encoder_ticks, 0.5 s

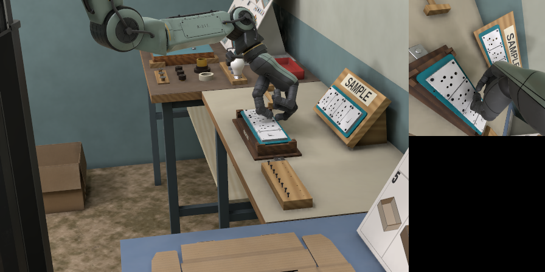R joints -40 13 77 -33 -78 17, 528 221 44, -9 -52 -85, 94 23 -24, 0, tips 22 44 128, 24 69 130, 8 52 85, -13 49 76. Torso joints 794. Base. Camera 528 -1388 619, -10 93 -36, 99 9 -4
1598,2192,2919,1672,1164,2242,0,22,44,128,24,69,130,8,52,85,-13,49,76,794,0,0,2048

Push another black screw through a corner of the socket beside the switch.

1597,2189,2937,1674,1152,2234,0,22,44,128,24,69,130,8,53,90,-13,49,79,794,0,0,2048
